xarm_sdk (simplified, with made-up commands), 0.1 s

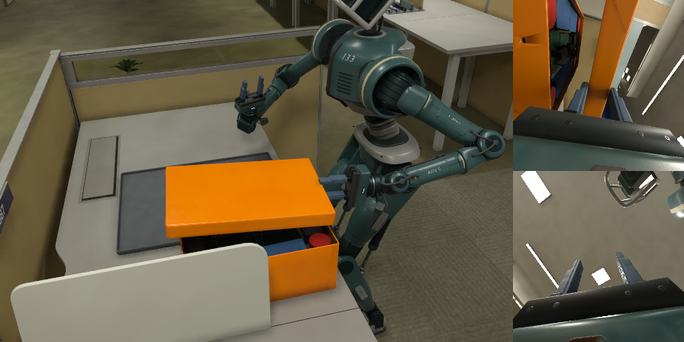R 368 -212 323, -11 29 95, -94 -34 -1, 60. L 316 389 237, 100 -5 8, -8 2 100, 37. Base. Camera 692 1362 949, -17 -83 -53, -97 22 -4
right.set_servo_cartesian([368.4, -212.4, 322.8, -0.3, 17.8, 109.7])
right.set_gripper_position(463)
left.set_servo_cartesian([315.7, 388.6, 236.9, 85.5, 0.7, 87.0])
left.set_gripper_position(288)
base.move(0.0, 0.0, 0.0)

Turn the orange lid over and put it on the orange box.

right.set_servo_cartesian([368.6, -212.5, 322.8, -0.3, 17.8, 109.7])
left.set_servo_cartesian([306.6, 400.0, 223.9, 85.5, 0.2, 89.5])
left.set_gripper_position(0)
